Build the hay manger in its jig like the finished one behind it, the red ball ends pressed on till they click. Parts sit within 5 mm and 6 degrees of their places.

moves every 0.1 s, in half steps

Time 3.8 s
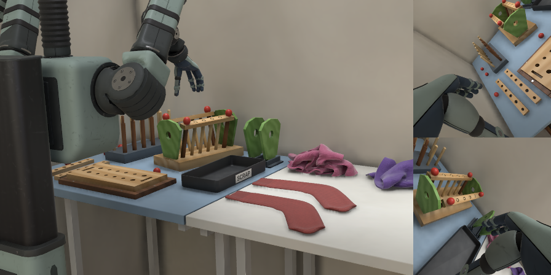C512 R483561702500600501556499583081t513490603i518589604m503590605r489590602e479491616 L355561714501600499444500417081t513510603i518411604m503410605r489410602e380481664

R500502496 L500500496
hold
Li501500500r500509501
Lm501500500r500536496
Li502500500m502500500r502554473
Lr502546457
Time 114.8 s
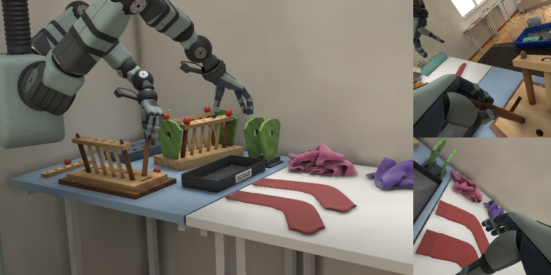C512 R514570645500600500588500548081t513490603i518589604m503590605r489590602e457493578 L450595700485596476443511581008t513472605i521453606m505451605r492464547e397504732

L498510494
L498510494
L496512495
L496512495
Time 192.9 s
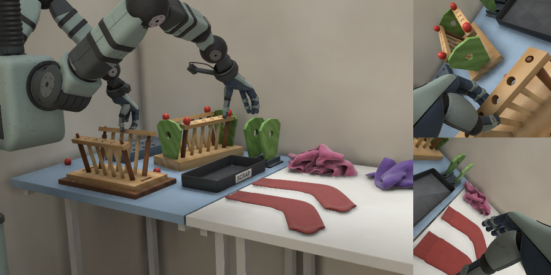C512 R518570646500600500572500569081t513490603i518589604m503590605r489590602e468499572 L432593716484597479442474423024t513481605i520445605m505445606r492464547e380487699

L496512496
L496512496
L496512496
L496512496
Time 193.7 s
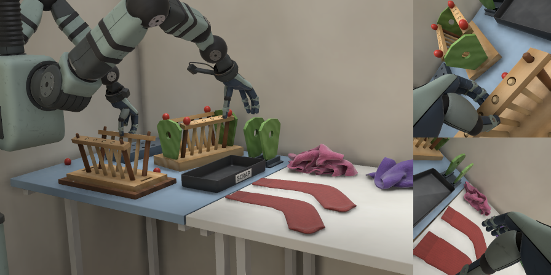C512 R518570646500600500572500569081t513490603i518589604m503590605r489590602e468499572 L432596715484597480442474423024t513481605i520445605m505445606r492464547e382488699

L498504500
Lt500492498i500504499m500504499
Lt500498500i500501500m500501500
L496502500t500501500i500499500m500499500
hold
Lt500501500i500499500m500499500
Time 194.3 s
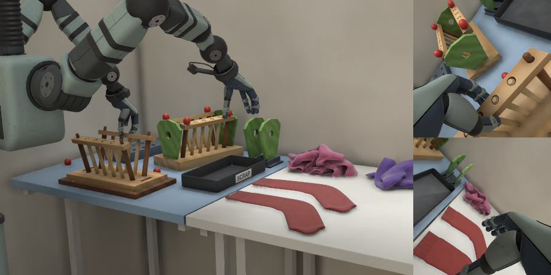C512 R518570646500600500572500569081t513490603i518589604m503590605r489590602e468499572 L432596715484597480442474423026t513483605i520444606m506444606r492464547e382488699

Li500499500m500499500
Lt500503500i500496500m500496500
Lt500506500i500492500m500491500r500501503
Lt500508500i500489500m500489500r500501504
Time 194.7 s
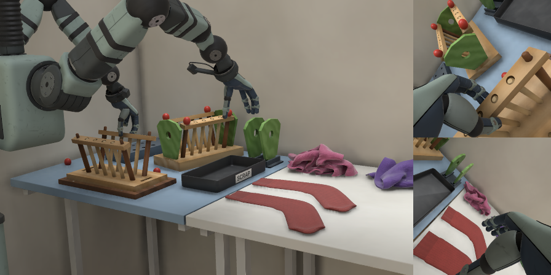C512 R518570646500600500572500569081t513490603i518589604m503590605r489590602e468499572 L432596715484597480442474423036t513487605i520438606m506438606r492465548e382488699

L498500500t500510500i500488500m500488500r500501504
Lt500506500r500501505
Lt500503499m500496499r500501504
Lr500501504
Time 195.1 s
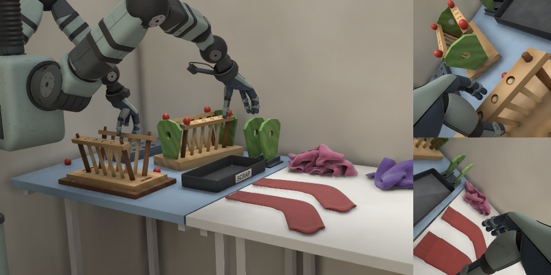C512 R518570646500600500572500569081t513490603i518589604m503590605r489590602e468499572 L432596715484597480442474423052t512494605i520429606m506429606r492466553e382488699

Lt500499500
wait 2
L498500500
hold
L498498500
L498488502
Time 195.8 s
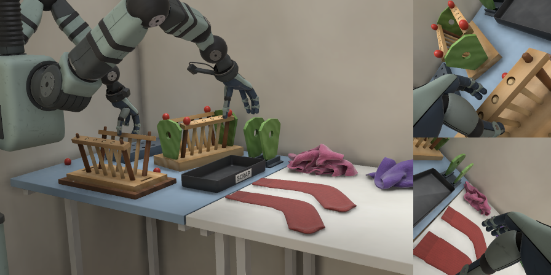C512 R518570646500600500572500569081t513490603i518589604m503590605r489590602e468499572 L432595715484597480442474423052t512493605i520428606m506429605r492466555e381488699

L501476506
L500458516502498500500
L495452535502496500500
L482476562504492498500
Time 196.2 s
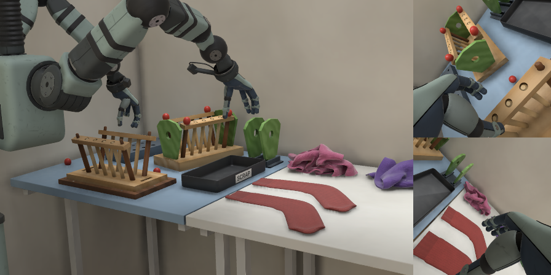C512 R518570646500600500572500569081t513490603i518589604m503590605r489590602e468499572 L432587719485597481443475422052t512493605i520428606m506429605r492466555e377484698

L468508587508490497500
L459528596508488497500
L457532597508486497500
L457534595510486497500
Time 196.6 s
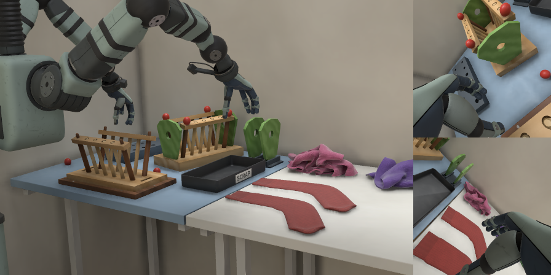C512 R518570646500600500572500569081t513490603i518589604m503590605r489590602e468499572 L425591739488598484450480416052t512493605i520428606m506429605r492466555e374487707

L459534592510488497500
L459534592510488497500
L457534595510486495500e483532554
L457534595508486495500
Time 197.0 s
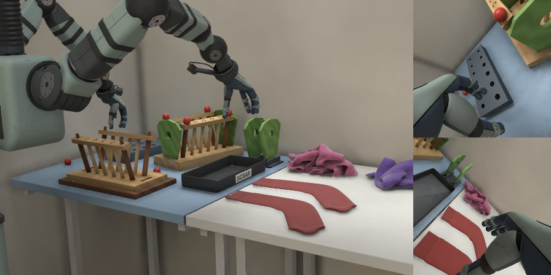C512 R518570646500600500572500569081t513490603i518589604m503590605r489590602e468499572 L417598760492599490458488410052t512493605i520428606m506429605r492466555e372494718

L457534595508486495500
L459534594508488495500
L459534592508488495500
L459534592510486495500
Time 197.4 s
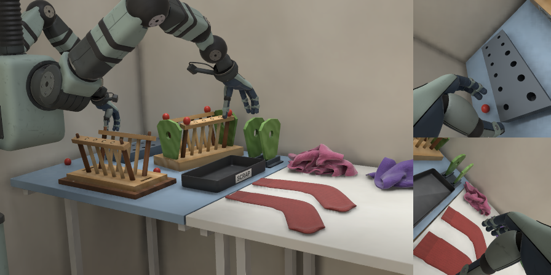C512 R518570646500600500572500569081t513490603i518589604m503590605r489590602e468499572 L409605781496600494467493406052t512493605i520428606m506429605r492466555e369503728

L459536592508486495500
L462540584508488495500
L469546569506490495500
L480548540504494498500
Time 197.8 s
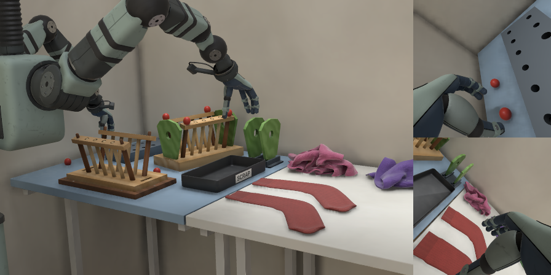C512 R518570646500600500572500569081t513490603i518589604m503590605r489590602e468499572 L401614799500600499476499403052t512493605i520428606m506429605r492466555e367515736

L491544513
L498526500
hold
hold
